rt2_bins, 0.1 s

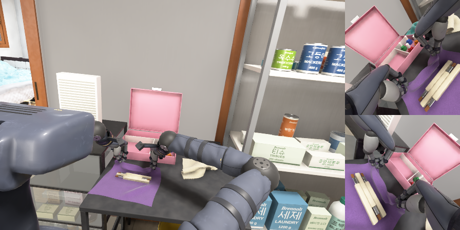R 578 -204 45, 9 2 -100, 97 24 9, 0, tips 17 41 126, 27 49 125, 7 50 126, -10 43 56, -22 42 51. L 607 -52 47, 8 -4 -100, -86 50 -9, 0, tips 16 -43 123, 25 -53 125, 3 -48 122, -10 -43 56, -22 -41 51. Base. Camera -154 -187 545, 94 -10 -33, -7 -99 9

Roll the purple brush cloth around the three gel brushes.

0 125 128 130 129 124 128 255 128 128 128 128 128 128 128 128 128 128 128 128 128 128 128 125 129 130 126 125 128 255 128 128 128 128 128 128 128 128 128 128 128 128 128 128 128 128 128 128
